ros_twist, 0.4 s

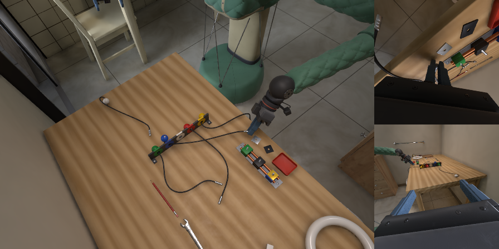R 680 -246 948, 35 92 -16, 93 -32 18, 110. L 646 662 776, 63 -1 -78, 64 59 50, 8. Camera 1080 892 1642, -27 -43 -86, -74 66 -10

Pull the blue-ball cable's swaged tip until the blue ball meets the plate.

right_twist: {linear: {x: 0.000, y: 0.000, z: 0.000}, angular: {x: 0.00, y: 0.00, z: 0.00}}
right_gripper: {position: 0.110}
left_twist: {linear: {x: 0.000, y: 0.001, z: -0.001}, angular: {x: 0.00, y: 0.00, z: 0.00}}
left_gripper: {position: 0.008}
